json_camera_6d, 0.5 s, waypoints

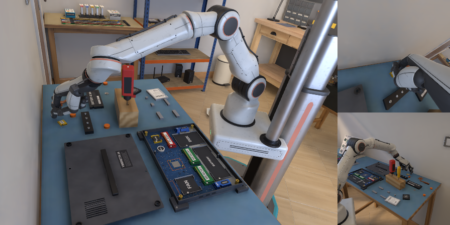R -340 31 847, -13 84 52, -88 -34 33, 14, tips 52 114 130, 30 150 176, 6 149 178, -13 46 96, -28 48 88. Base. Camera 1345, 13 -84 -52
{"arm": {"position": [-0.340, 0.031, 0.847], "rotation": [-0.453, 0.419, -0.787, -0.883, -0.336, 0.329], "gripper": 0.014, "thumb": [0.052, 0.114, 0.130], "index": [0.030, 0.150, 0.176], "middle": [0.006, 0.149, 0.178], "ring": [-0.013, 0.046, 0.096], "little": [-0.028, 0.048, 0.088]}, "base": [0.000, 0.000, 0.000]}

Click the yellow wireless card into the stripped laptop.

{"arm": {"position": [-0.346, 0.046, 0.852], "rotation": [-0.464, 0.409, -0.786, -0.877, -0.339, 0.341], "gripper": 0.014, "thumb": [0.049, 0.114, 0.131], "index": [0.030, 0.153, 0.176], "middle": [0.006, 0.149, 0.178], "ring": [-0.013, 0.047, 0.095], "little": [-0.027, 0.048, 0.088]}, "base": [0.000, 0.000, 0.000]}
